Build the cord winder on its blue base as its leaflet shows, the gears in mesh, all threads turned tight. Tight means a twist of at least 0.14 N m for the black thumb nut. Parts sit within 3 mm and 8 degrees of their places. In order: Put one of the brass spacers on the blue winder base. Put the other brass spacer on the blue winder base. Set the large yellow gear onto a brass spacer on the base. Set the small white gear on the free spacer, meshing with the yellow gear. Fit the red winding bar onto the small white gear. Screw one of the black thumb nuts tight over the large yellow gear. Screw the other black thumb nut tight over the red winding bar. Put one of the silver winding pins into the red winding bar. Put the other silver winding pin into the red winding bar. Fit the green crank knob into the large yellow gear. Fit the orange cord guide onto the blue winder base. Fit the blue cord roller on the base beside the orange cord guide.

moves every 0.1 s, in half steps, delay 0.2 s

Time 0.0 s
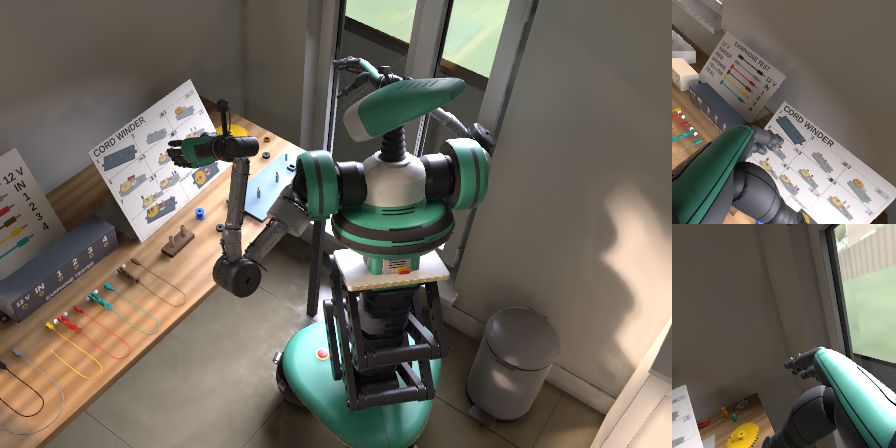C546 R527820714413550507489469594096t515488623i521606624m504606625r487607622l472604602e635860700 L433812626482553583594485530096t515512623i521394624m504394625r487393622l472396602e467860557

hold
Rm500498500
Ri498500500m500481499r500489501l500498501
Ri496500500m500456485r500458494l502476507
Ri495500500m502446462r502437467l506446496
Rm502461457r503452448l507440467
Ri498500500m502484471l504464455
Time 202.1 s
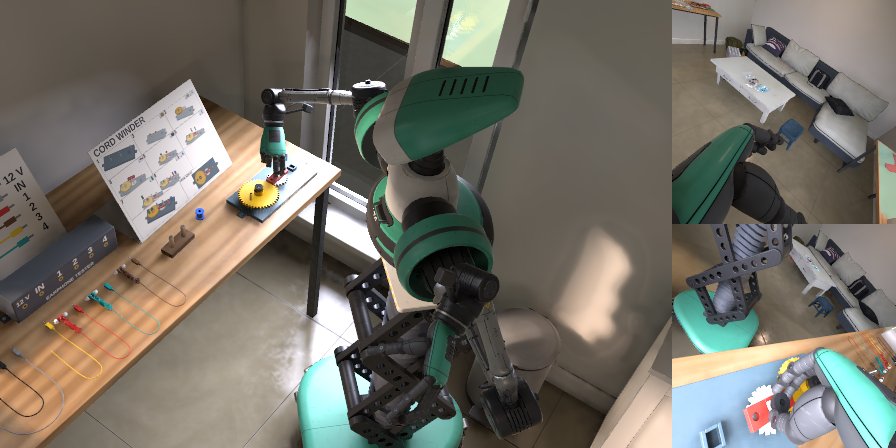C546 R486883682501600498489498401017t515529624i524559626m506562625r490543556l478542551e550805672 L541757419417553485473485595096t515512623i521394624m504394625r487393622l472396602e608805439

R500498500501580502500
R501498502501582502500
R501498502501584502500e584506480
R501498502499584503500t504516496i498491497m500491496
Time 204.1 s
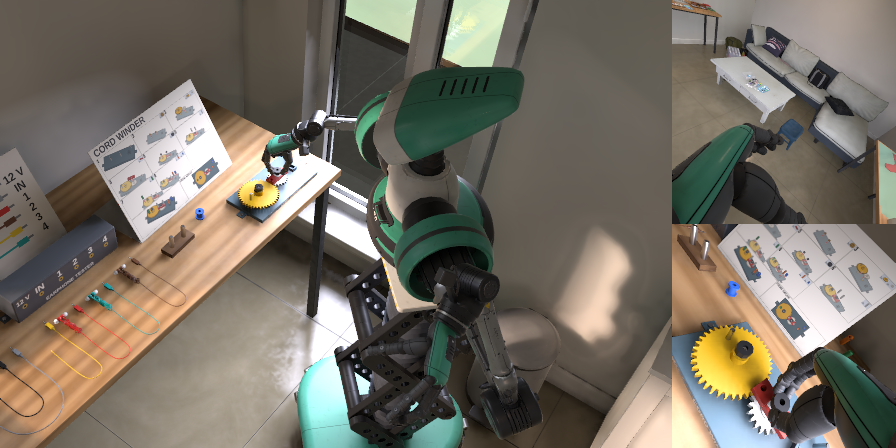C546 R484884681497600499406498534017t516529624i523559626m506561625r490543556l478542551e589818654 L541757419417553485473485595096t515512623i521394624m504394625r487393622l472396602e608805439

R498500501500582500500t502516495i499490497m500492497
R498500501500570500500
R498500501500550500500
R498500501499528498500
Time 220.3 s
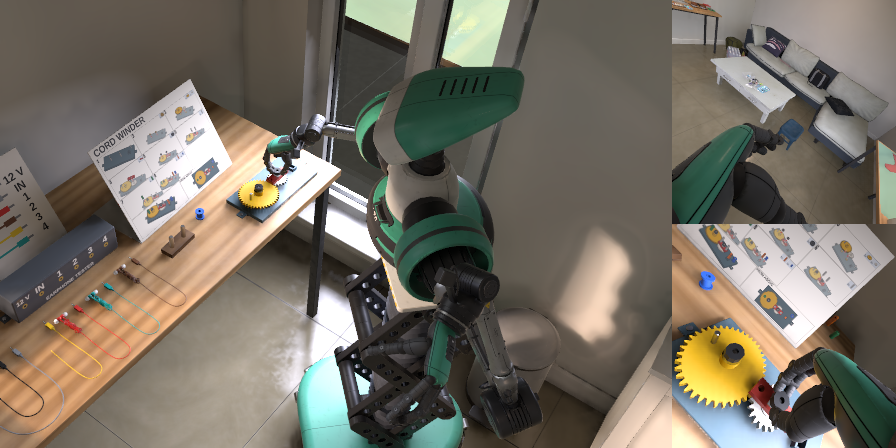C546 R484884681499600500420500560017t516531624i524562625m507564626r490542556l478542551e586831640 L541757419417553485473485595096t515512623i521394624m504394625r487393622l472396602e608805439

R499500503499622498500e406546460
R499500503499622498500e392534473
R499500504501620497500
R501498502499610498500
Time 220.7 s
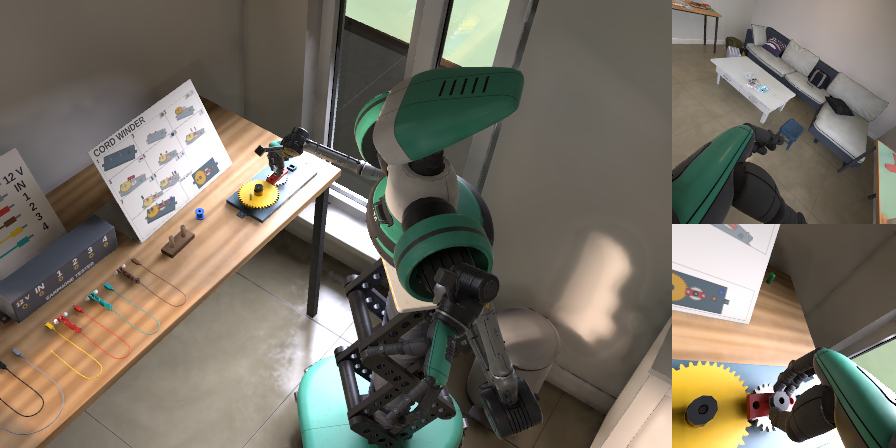C546 R483883682499600500493500600017t516530624i523561625m507563625r490542556l478542551e568842628 L541757419417553485473485595096t515512623i521394624m504394625r487393622l472396602e608805439

R501498502499594498500
R500500500499570496500
R502500499499548496500t500511497i500496499m499494498r500501499
R502498499499526498500
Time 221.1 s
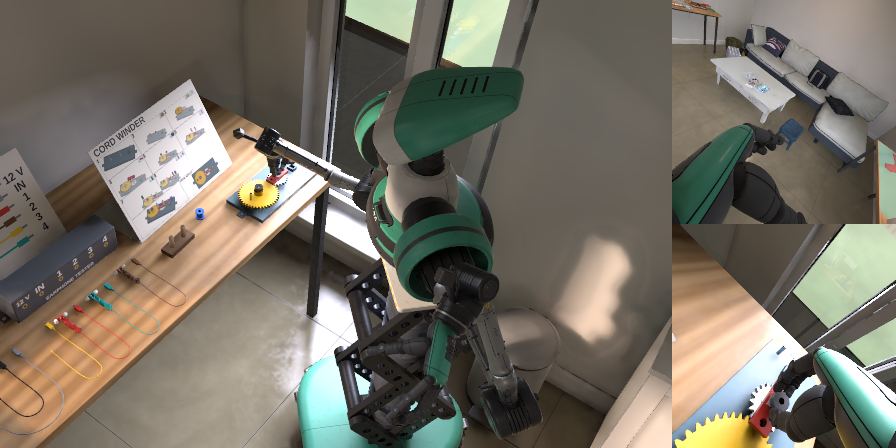C546 R483883683499600501556500583017t515530624i523561625m507563625r490542556l478542551e547844622 L541757419417553485473485595096t515512623i521394624m504394625r487393622l472396602e608805439

Rr500501500
Rt500512496m500493497
Rt500514496i499495498m500492497
Rt500515495i498494498m500491496
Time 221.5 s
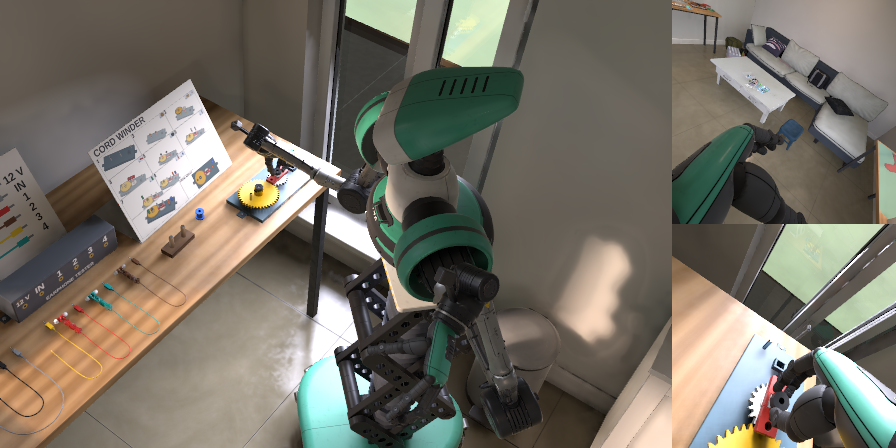C546 R484882683500600501565500576017t515530624i524561625m506563626r490543556l478542551e543844622 L541757419417553485473485595096t515512623i521394624m504394625r487393622l472396602e608805439

R500498500500498500500t500508498i499497499m500496498
R500498500500496500500t500499500i501500500m499500500
R500494500500486500500i501501500m500501500e520500508
R500490500500472500500t500499500i500502500m500502500
R500486500500444500500t500498500i499502500m500502500
R500488500500412500500t500498500i500503500m500503500
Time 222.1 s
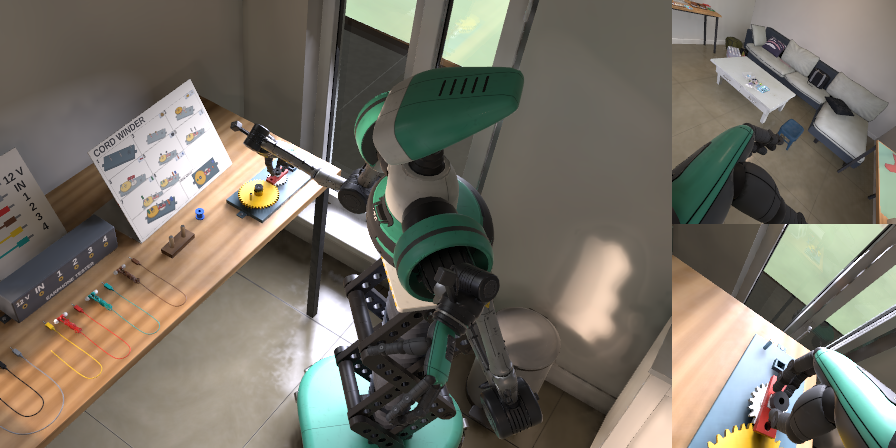C546 R484882683500600501561500579021t515528624i525562625m506565626r490543556l478542551e546844623 L541757419417553485473485595096t515512623i521394624m504394625r487393622l472396602e608805439

R502490499502390499500t500496500i500505500m500504500r500498503l500499503e622492531
R502494499503382501500t500498500r500499503e630476543
R501498497501382502500m500501500r500498506l501498506
R501500497501380502500r500500504
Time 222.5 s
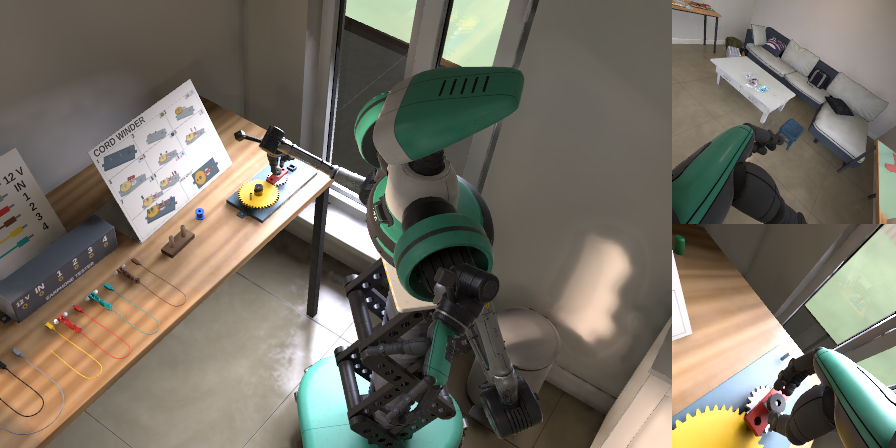C546 R484880682501600501504499600028t515525624i524567625m506569626r490542558l478541553e567842629 L541757418417553485473485595096t515512623i521394624m504394625r487393622l472396602e608805439

R501500497501380502500r500500502l500500503
R502498499501380502500r500500502l500500502
R502496499501386502500r500500502
R501496502501392502500r500500502
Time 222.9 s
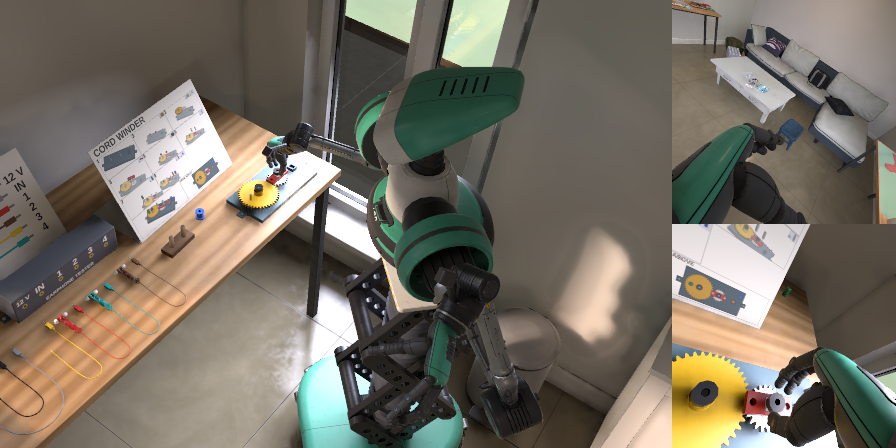C546 R484882681501600501422500562029t515525624i524568625m506569626r490541563l478540558e586829643 L541757419416553485473485595096t515512623i521394624m504394625r487393622l472396602e608805439

R501498502500400500500r500500502l501500501
R501498504500406500500e477416577
R501498504500408500500r500499501e463462546
R502498506498404501500e449510519
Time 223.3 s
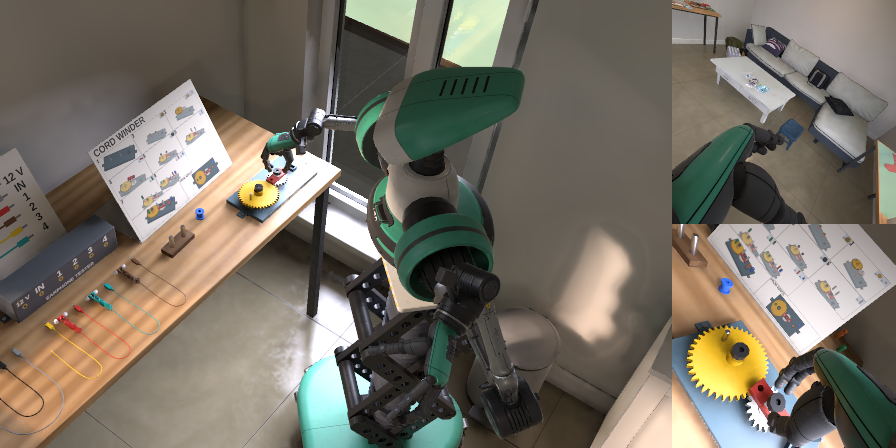C546 R485882681501600502400501504029t515525624i524568625m506569626r490541565l479539559e587809662 L541757419416553485473485595096t515512623i521394624m504394625r487393622l472396602e608805439

R499498504498392501500i499500500
R499498503498384501500
R496498501499380498500
R496498501499380498500
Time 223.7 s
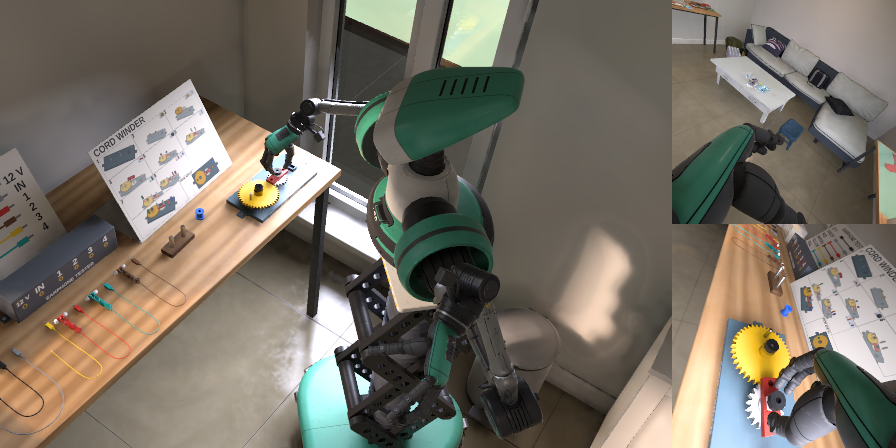C546 R486881681500600501428501431029t515525624i524569625m506569626r490540566l479539559e574810667 L542757419416553485473485595096t515512623i521394624m504394625r487393622l472396602e608805439

R496498501499378498500e379464528
R499498503499380498500
R500494506502380499500
R500494506502386499500
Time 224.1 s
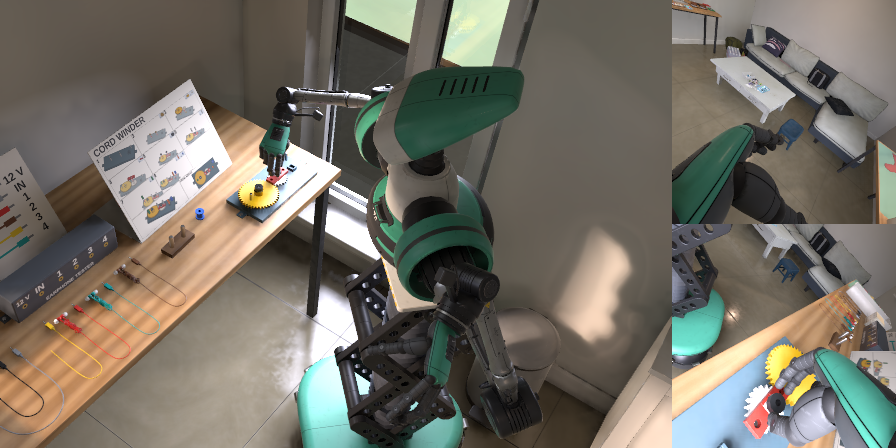C546 R486881682499600501493501400029t515525624i523569625m506569626r490540566l479539559e551804672 L541757419417553485473485595096t515512623i521394624m504394625r487393622l472396602e608805439

R499496504501398497500
R499500503501418497500
R500504500501440497500
R500510500502462499500
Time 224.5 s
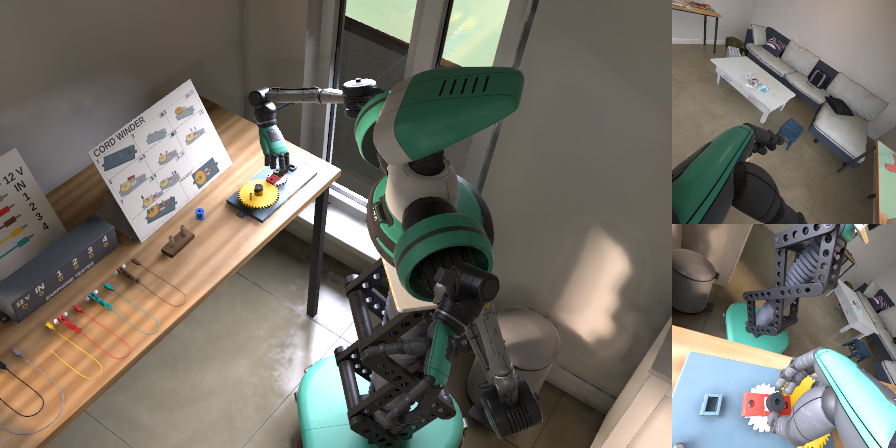C546 R486880684499600501562501421029t515525624i523569625m506569626r490540566l479539559e537804670 L541757419417553485473485595096t515512623i521394624m504394625r487393622l472396602e608805439

R500512500500482500500
R500510500
R500506500
hold
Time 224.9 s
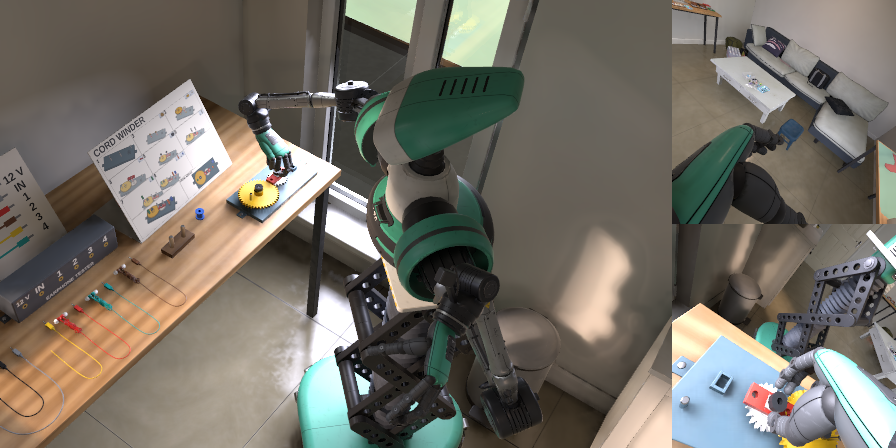C546 R486882684500600500578500438029t515525624i523568625m506569626r490540566l479539559e535805668 L541757419417553485473485595096t515512623i521394624m504394625r487393622l472396602e608805439

hold
hold
R500500500500502500500t500505500i500495500m500494499
hold
R500500500500504500500t500505500i500495500m500494500
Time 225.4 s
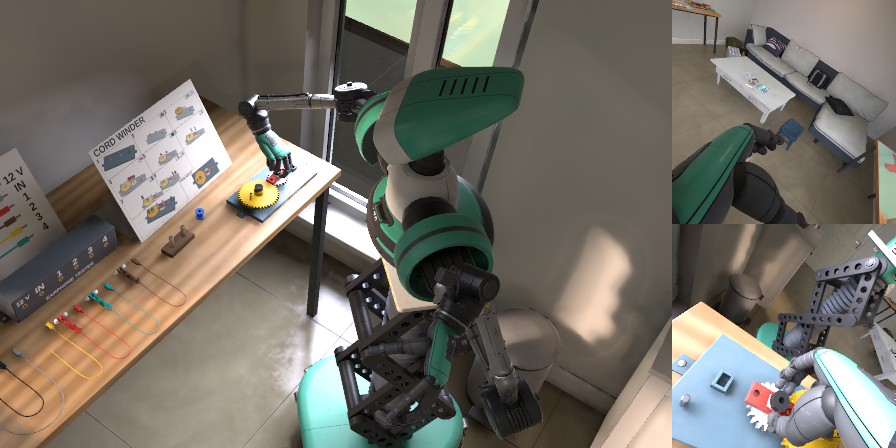C546 R486882684500600501578501437027t515526624i523567625m506567626r490540566l479539559e535805668 L541757419417553485473485595096t515512623i521394624m504394625r487393622l472396602e608805439

R500498500500506500500t500504500i500495500m500501500
R500498500500508500500t500499500i500495500m500501500
R500500500500508500500t500504499i500499500m500496499
R500500500500510500500t501511497i499496498m500493498r500500498l500500498
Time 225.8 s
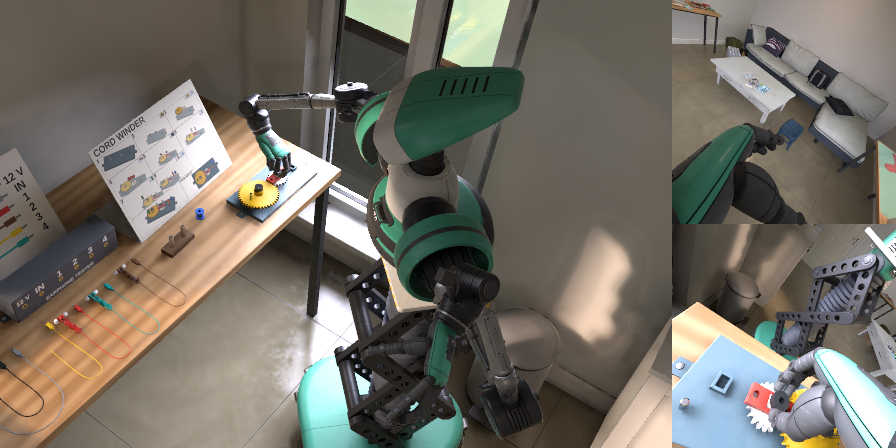C546 R486882684500600501575501434021t515528625i524562626m506565626r490540566l479539559e535805668 L541757419417553485473485595096t515512623i521394624m504394625r487393622l472396602e608805439

R500500500500514500500t501513496i499495497m500493497r500500497
R500500500500520500500i499495498r500500497l501500497
R500498500500528500500t501512497i499494499m499493498r500500497
R500498500500544500500i499494499r500500497l501501498
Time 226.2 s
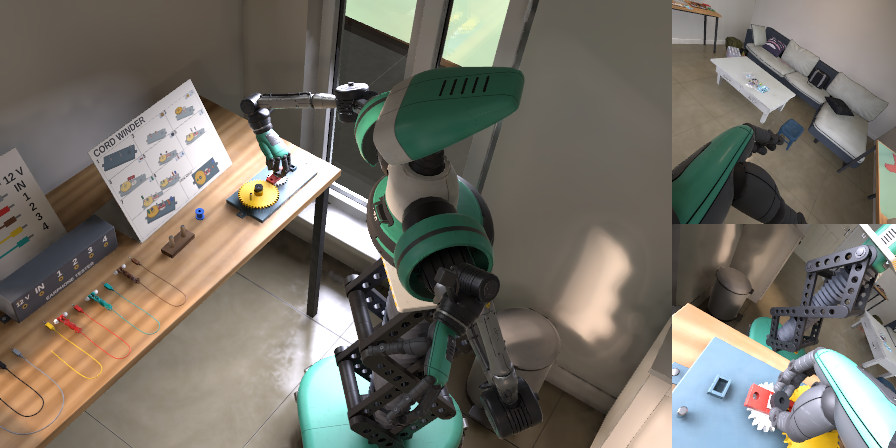C546 R486883684500600501569501427018t515530624i524562625m507564625r490540563l479539557e536805669 L541757419417553485473485595096t515512623i521394624m504394625r487393622l472396602e608805439

R500498500500564500500t501513497m500492498r500500497l500500498
R501500497498590501500m500492497r500500497l500500498
R501500497498612501500t501514496l500500498e582492517
R501500497498622501500i499494498r500501497l500501498
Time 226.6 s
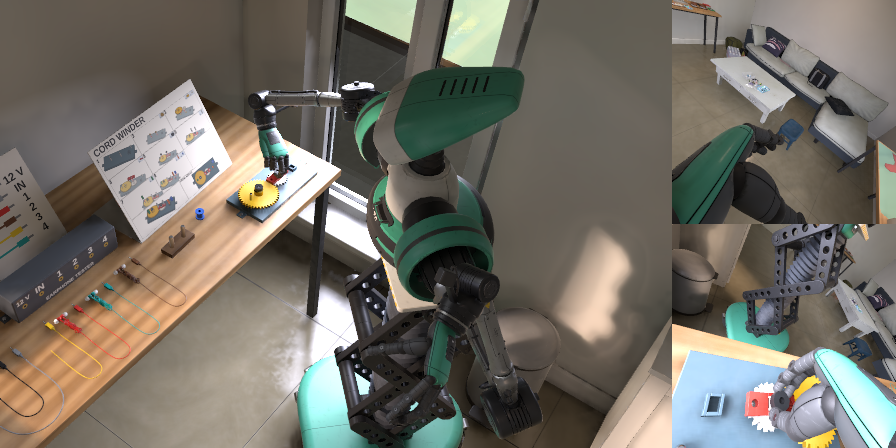C546 R486883683500600501533501406017t515530624i524562625m507564626r490540560l479540554e542805670 L541757419417553485473485595096t515512623i521394624m504394625r487393622l472396602e608805439

R502500499500624500500t502516495i499493498m499492497l500501498
R502500499501624502500t502518494i499493497m499491496
R500500500501622502500r500501499l500501499
R500498500501616502500e605502473
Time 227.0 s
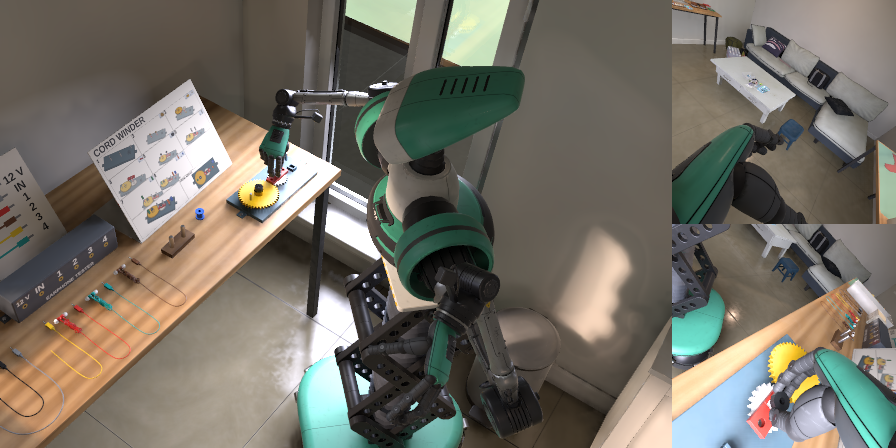C546 R486884682501600501442501418017t515531624i524561625m506564625r490541557l478541552e564806671 L541757419417553485473485595096t515512623i521394624m504394625r487393622l472396602e608805439

R498498501499610504500t502516495r499502499l500501499
R497498499499604504500e575520458
R497498499499598504500e561564429
R497500499501596502500e541584415
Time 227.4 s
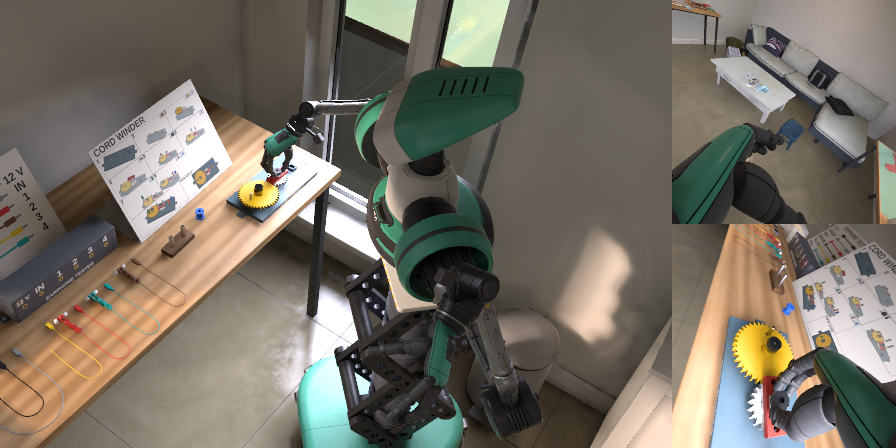C546 R485884681500600500402501480017t516531624i524562625m506564625r490543556l478542551e583807665 L541757419417553485473485595096t515512623i521394624m504394625r487393622l472396602e608805439

R497500499500600500500
R497500499498604501500
R498500501499612503500
R498500501500618500500t499516495i498491497
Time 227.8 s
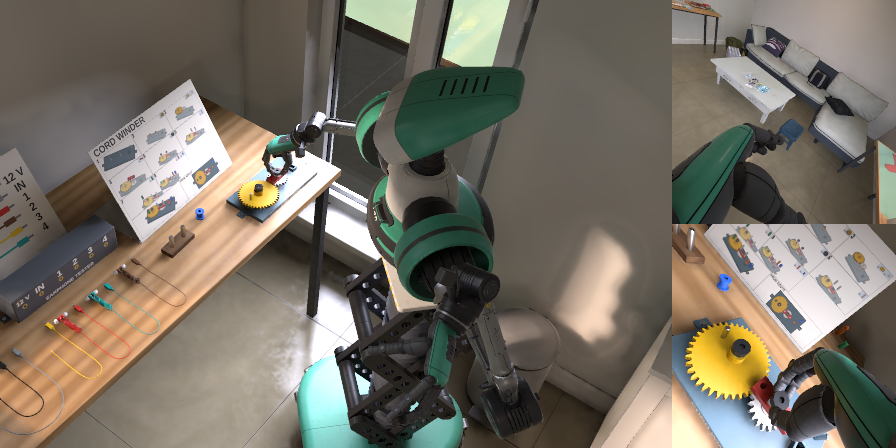C546 R484884681500600500408500540017t516531624i524562625m506564625r490543556l478542551e588825648 L541757419417553485473485595096t515512623i521394624m504394625r487393622l472396602e608805439

R498500501499622498500e413580411
R496500501499624498500e405550456
R497500505499624498500e394536474
R499498504499622498500
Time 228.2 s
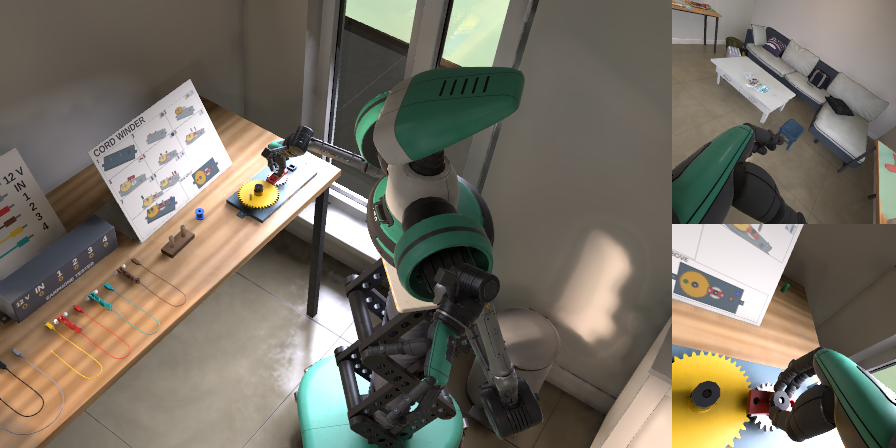C546 R483884681499600500468500595017t515531624i523562625m506564625r490543556l478542551e574841630 L541757418417553485473485595096t515512623i521394624m504394625r487393622l472396602e608805439

R501498502499612498500
R500498500499596496500i499494498m500492497
R500498500499574496500
R502498499499554498500e441492499
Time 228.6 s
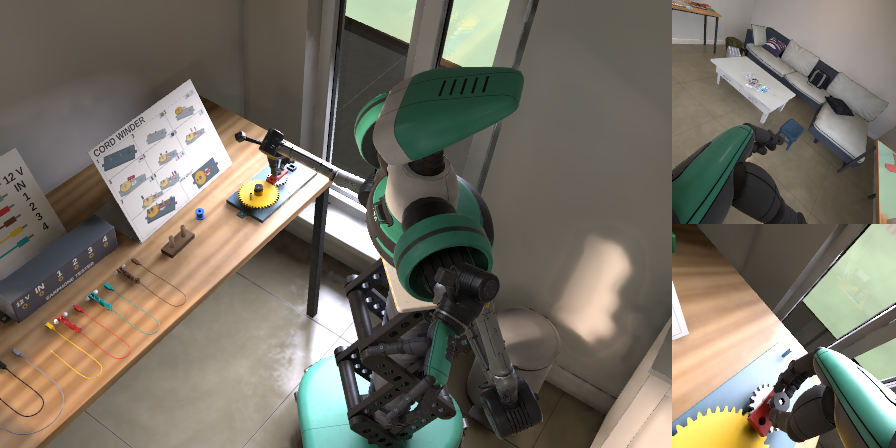C546 R483883682499600500543500590017t515530624i523561625m506563625r490543556l478542551e551845623 L541757419417553485473485595096t515512623i521394624m504394625r487393622l472396602e608805439

R502498499499530498500
hold
hold
R502498499500498500500t502515495m500492497
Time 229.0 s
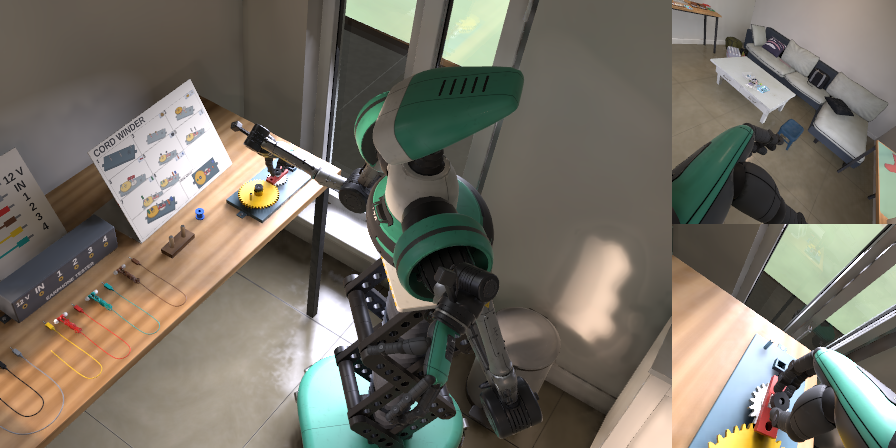C546 R483883683500600500565500576017t514530624i523561625m506563625r490543556l478542551e543844622 L541757419417553485473485595096t515512623i521394624m504394625r487393622l472396602e608805439

R502496499500492500500t501506498i500498499m500497499
R502492499500478500500t500499500i500501500m500501500
R500486500502462499500i500501500
R500484500502430499500t499499500i500502500m500502500
R500488500500400500500t499499500i500502500m500503500e610496526
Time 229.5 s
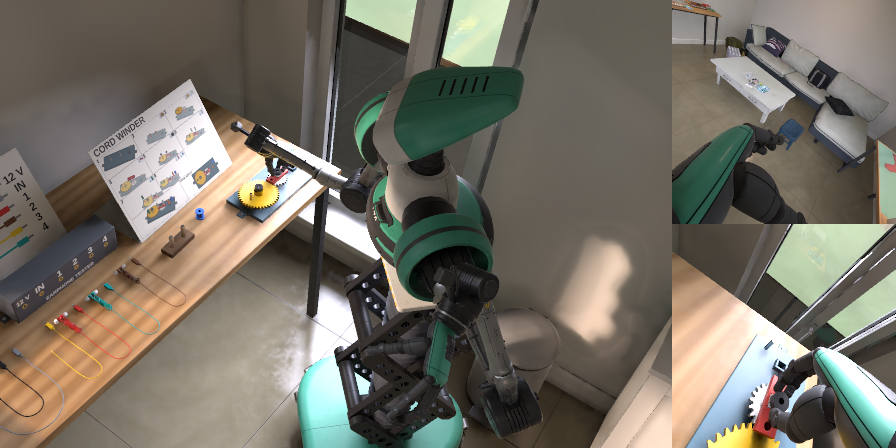C546 R484882683500600501554499584021t515528625i523563625m506564625r490543556l478542551e547844623 L541757419417553485473485595096t515512623i521394624m504394625r487393622l472396602e608805439

R501494497500384500500t499496500i500504500m500504500e630484537
R501498497501380502500t500497500i500504500r500499502l500499501
R501500497501380502500r500498506l501498505
R501498497501380502500r500500505l500499504e609436569
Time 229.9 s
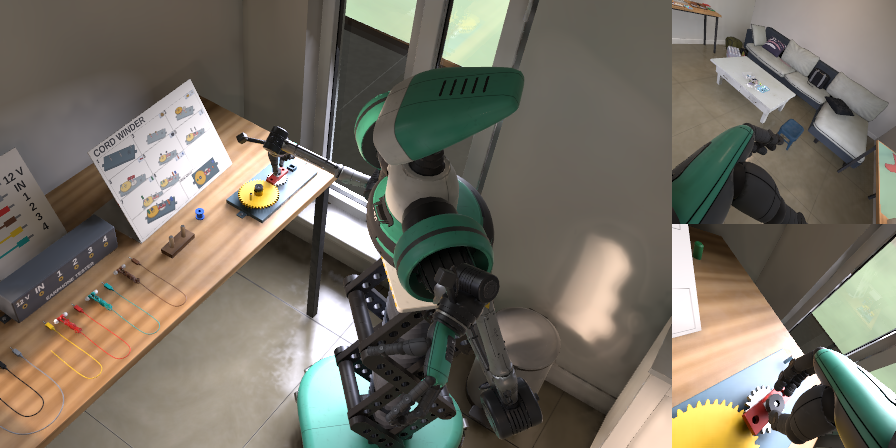C546 R484881682501600501483500599027t514525625i523566625m506568625r490542556l478542551e570841630 L541757419417553485473485595096t515512623i521394624m504394625r487393622l472396602e608805439

R501498497501380502500i500501501r500499503l501498504
R502498499501382502500r500500502l501498503
R500498500501390502500i500501500r500500502l501499504
R501498502501396502500r500500502
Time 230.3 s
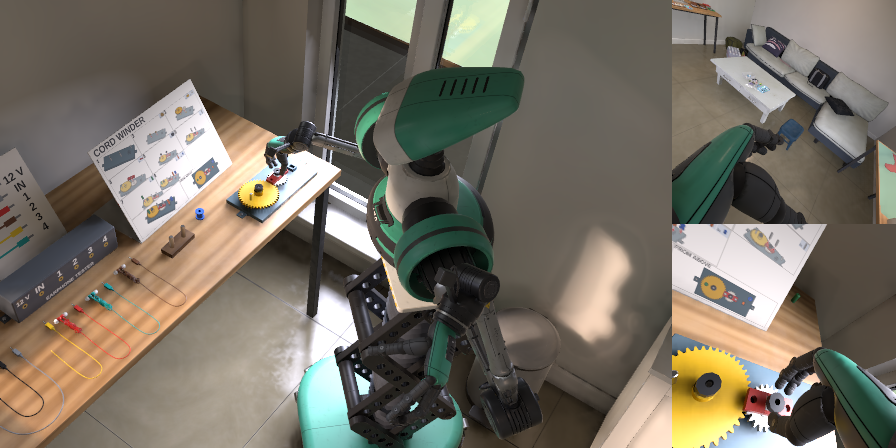C546 R484882681501600501416500554029t515525624i524568626m506569625r490541562l479539557e588826646 L541757419416553485473485595096t515512623i521394624m504394625r487393622l472396602e608805439

R501498504500402500500r500500502e487402587
R502498506500408500500r500500502
R501498504500408500500e456492527
R501498504498398501500r500499501e440522516
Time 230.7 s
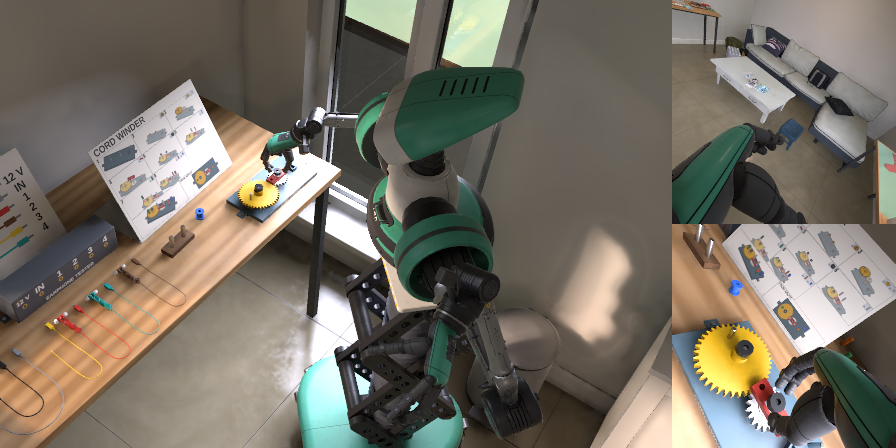C546 R485882681501600502400501496029t515525624i524569625m506569625r490541564l479539559e586808664 L541756419416553485473485595096t515512623i521394624m504394625r487393622l472396602e608805439

R499498503498388501500
R499498503497382499500r500499501
R498498501499380498500
R496498501499378498500e378468532
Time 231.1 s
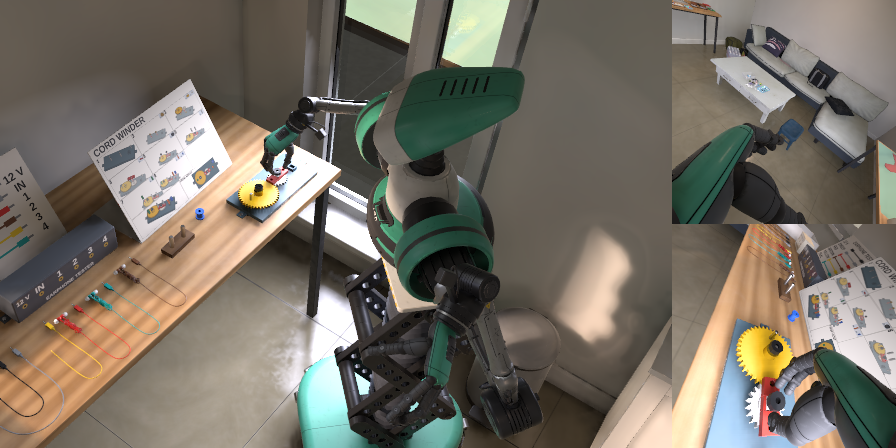C546 R486882681500600501428501431029t515525624i524569625m506569625r490540566l479539559e572810668 L542757419416553485473485595096t515512623i521394624m504394625r487393622l472396602e608805439

R496498501499378498500
R497494505499380498500
R499494504500382500500
R499496504502392499500
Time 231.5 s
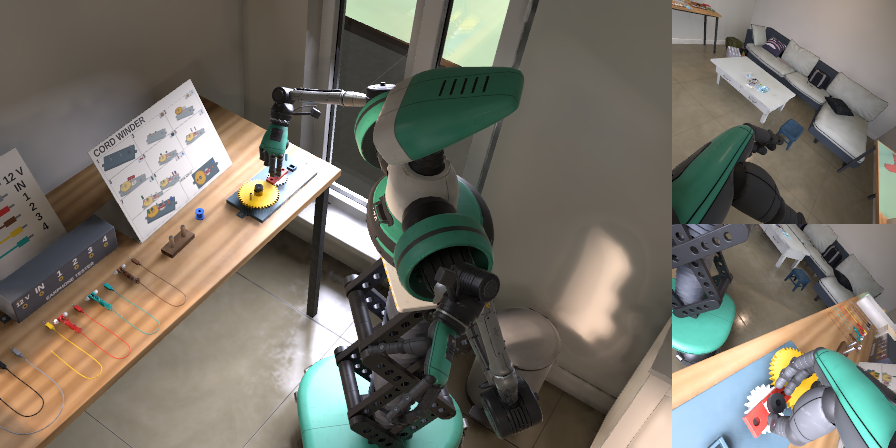C546 R486881683500600501513501401029t515525624i524569625m506569625r490540566l479539559e548805672 L541757419416553485473485595096t515512623i521394624m504394625r487393622l472396602e608805439

R501498502502406499500
R501502502501430497500
R499506503501450497500
R498512501500474500500
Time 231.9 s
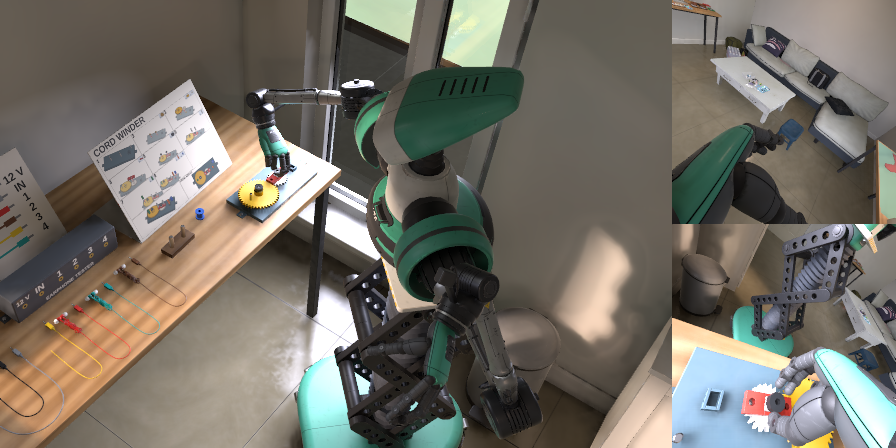C546 R486880684499600501570501429029t515525624i524569625m506569625r490540566l479539559e537804669 L541757419417553485473485595096t515512623i521394624m504394625r487393622l472396602e608805439

R500512500500490500500
hold
hold
R500500500
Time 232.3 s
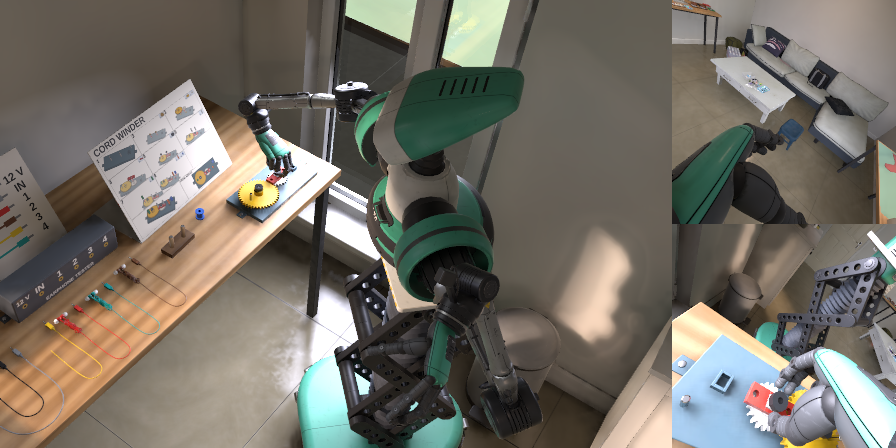C546 R486882684500600500578500437029t515525624i524569625m506569625r490540566l479539559e535806668 L541757419417553485473485595096t515512623i521394624m504394625r487393622l472396602e608805439

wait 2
Rt500506500i500496500m500495500
R500500500500502500500
R500500500500504500500t500505500i500496500m500495500
R500500500500506500500t501500500i500496500m500499500
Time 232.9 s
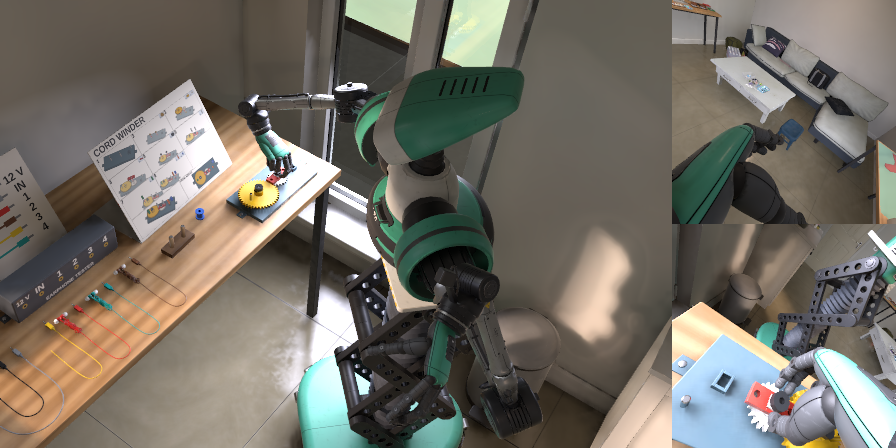C546 R486883684500600501578500437024t515528625i524567625m506566626r490540566l479539559e535806668 L541757419417553485473485595096t515512623i521394624m504394625r487393622l472396602e608805439

R500500500500508500500i500496500
R500500500500508500500i500495500
R500500500500510500500t500504499i500499500m500497499
R500500500500514500500t500509498i499497499m500495498r500500498l500500499
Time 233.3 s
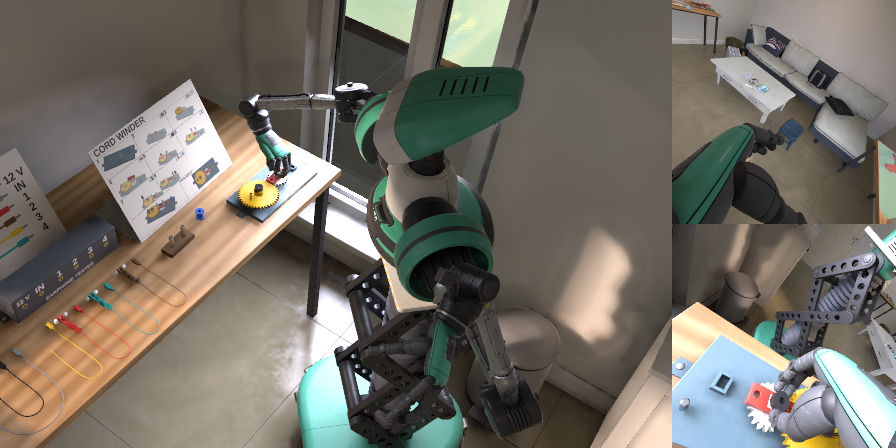C546 R486883684500600501575501434021t515528625i524563625m506565626r490540566l479539559e535806668 L541757419417553485473485595096t515512623i521394624m504394625r487393622l472396602e608805439

R500500500500520500500t501513496i499495498m500493497r500500497l501500497
R500500500500528500500r500500497
R500498500500546500500t502512497r500500497l501501497
R499498498500564500500r500500497
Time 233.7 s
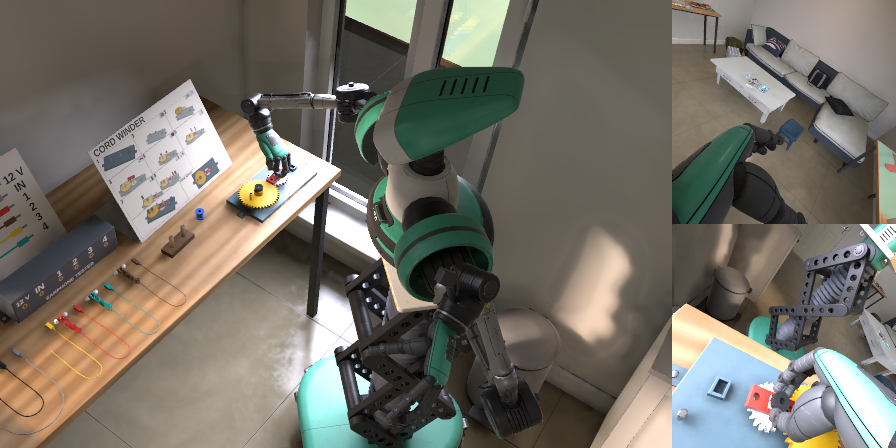C546 R486883684500600501565501424017t515530624i524561625m506564625r490540563l479539557e537806669 L541757419417553485473485595096t515512623i521394624m504394625r487393622l472396602e608805439

R499500498498590501500r500500497l500500498e554490516
R501500497498610501500m500493498r500500497l500500498
R501500497498622501500t500513496i499495498l500500498
R502500499499624503500t500515496i499494498m499492497r500501497l500501498
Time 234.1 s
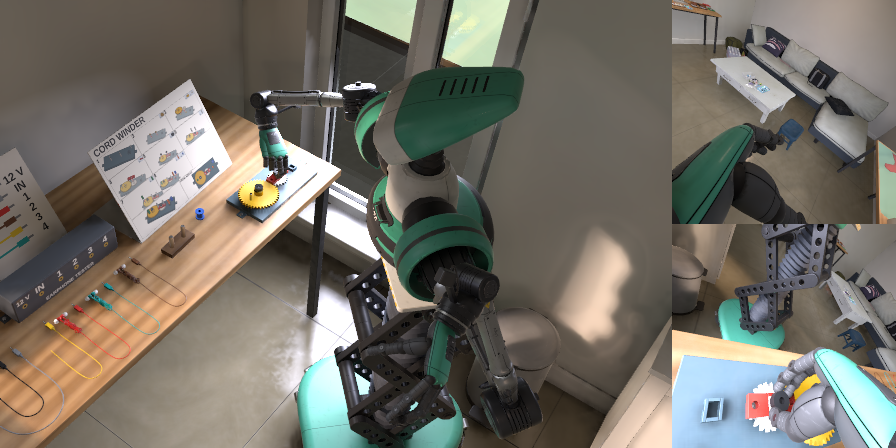C546 R486883683500600501523501403017t516530624i524562625m506564625r490540560l479540555e547804672 L541757419417553485473485595096t515512623i521394624m504394625r487393622l472396602e608805439

R502498499501624502500t501517495i499494498l500501498
R500498500501622502500t501518495i499493498m499492497
R498498501501616502500t502517495m500491497r500501499l500501499e604504472
R498498501499610503500m500490496
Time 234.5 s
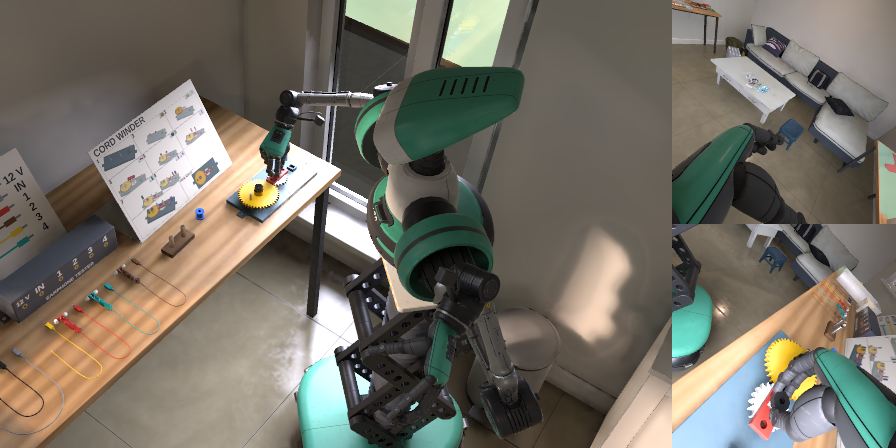C546 R486884682501600501442501418017t515531624i524561625m506564626r490541557l478541552e570807670 L542757419417553485473485595096t515512623i521394624m504394625r487393622l472396602e608805439

R497498499499604503500e573518459
R497500499499598504500t500516495r500502499e561562429
R497500499499598504500e543584414
R497500499499600503500
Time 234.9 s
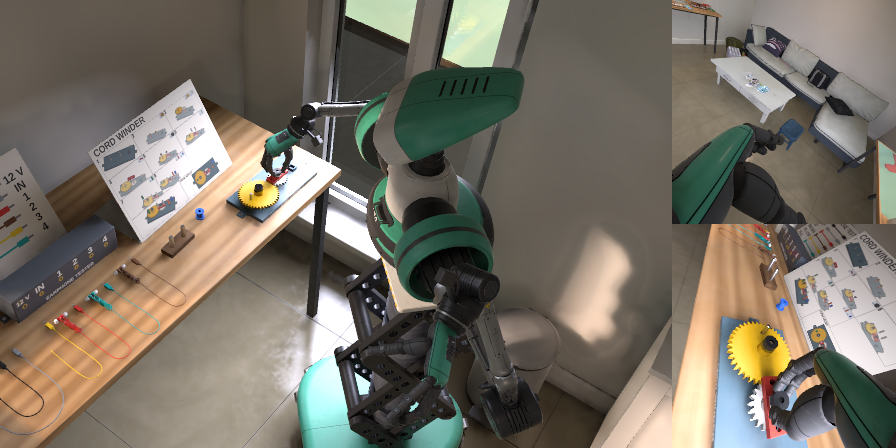C546 R485885681501600501401501488017t516531624i524562625m506564626r490542556l478541551e586811661 L541757419417553485473485595096t515512623i521394624m504394625r487393622l472396602e608805439

R498500501498604501500
R499500503500612500500
R499500503499618498500
R499500503499622498500e413580409
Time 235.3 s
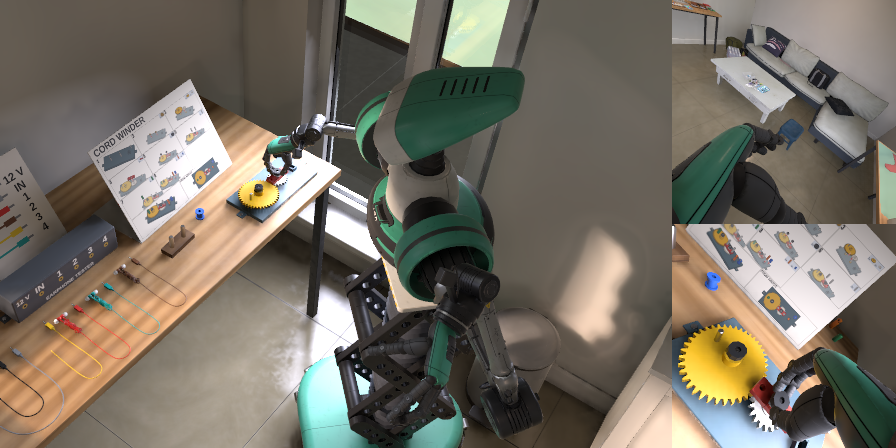C546 R484884681499600500418499557017t516531624i524562625m506564626r490543556l478541551e587830642 L541757419417553485473485595096t515512623i521394624m504394625r487393622l472396602e608805439

R497500503499624498500e404550454
R499500504499624498500e394536472
R499500504499622498500
R501500502499612496500e382516480
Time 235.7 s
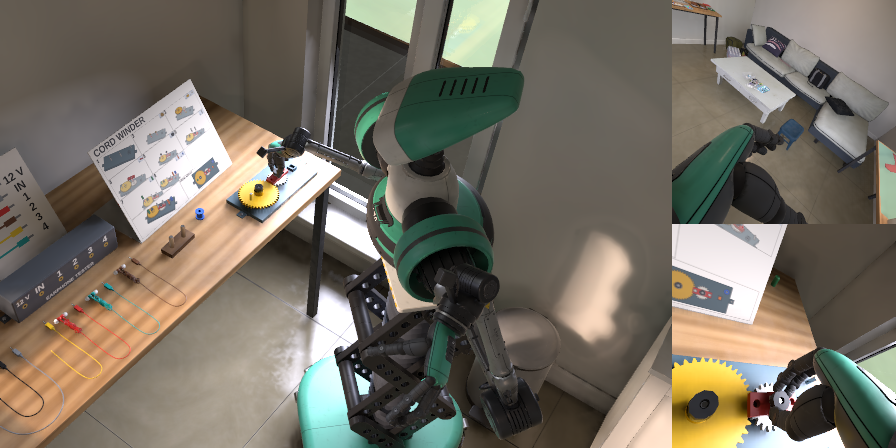C546 R483884681499600500478500598017t515531624i524561625m506564625r490543556l478541551e569842628 L541757418417553485473485595096t515512623i521394624m504394625r487393622l472396602e608805439

R500498500499598496500
R501498502499574496500
R500500500499554498500t501516495i499495498m500492497
R502498499499530498500t501514496i499496499m500493498
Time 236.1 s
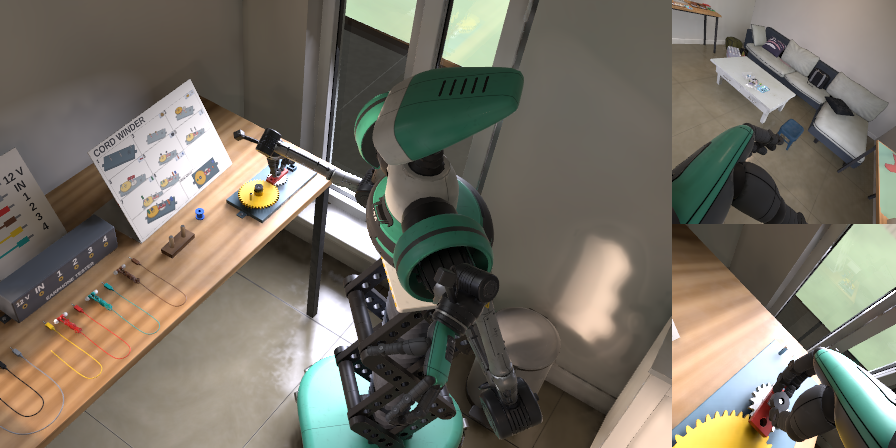C546 R483883682499600501550500587017t515530624i524561625m506563625r490543556l478541551e548844624 L541757419417553485473485595096t515512623i521394624m504394625r487393622l472396602e608805439

Rt501512497i499497499m500494498
Rt501513496i499495498m500493497
R500500500500500500500t501515495m500492496
Rt501514496m500492497
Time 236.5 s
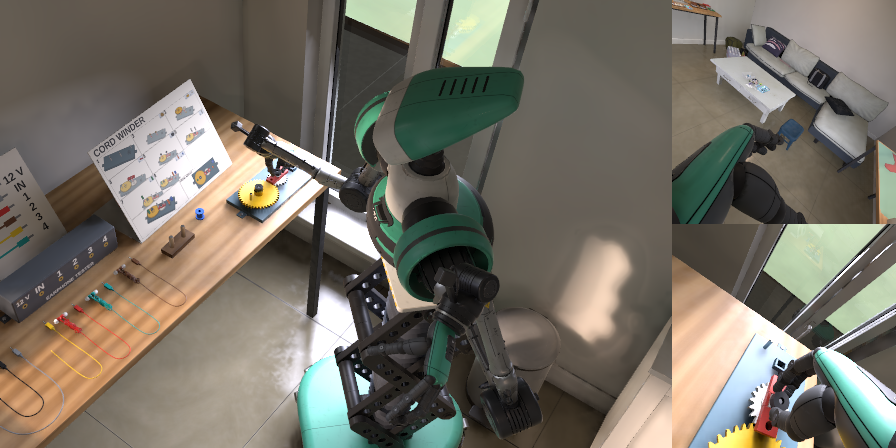C546 R483883683500600501565500576017t515530625i524561625m506564626r490543556l478541551e544844623 L541757419417553485473485595096t515512623i521394624m504394625r487393622l472396602e608805439

Rt501512497i499496499m500493498
R502498499t501507498i499497499m500496498
R500498500500496500500t500501500i500499500m500499500
R500496500500490500500t500499500i500501500m500501500
R500490500500476500500t500499500m500501500
R500486500500454500500t500499500i500502500m500502500e554502516
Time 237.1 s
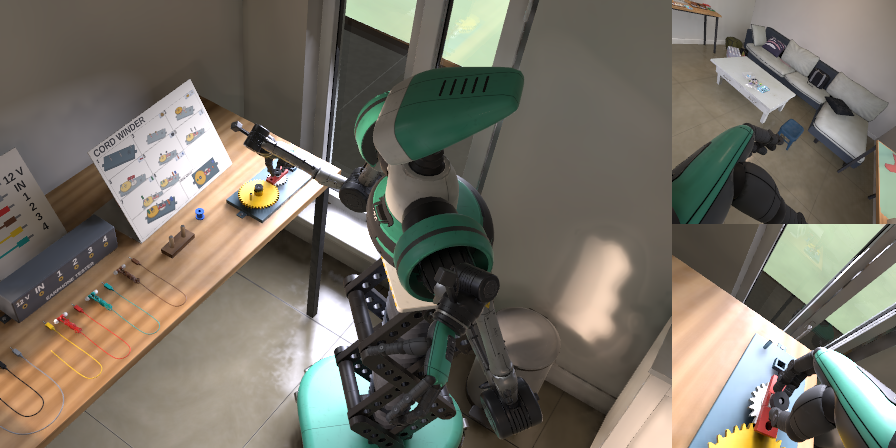C546 R484883683500600501563500578020t515529625i524562625m507565626r490543556l478541551e545844623 L541757419417553485473485595096t515512623i521394624m504394625r487393622l472396602e608805439

R500486500502422499500t500498500i500503500m500503500e589498525
R500490500502398499500t500496500i500504500m500503500e614490532
R501496497500388500500r500499502l500499502e623480535
R501498497500386500500i500503500r500498506l501497503
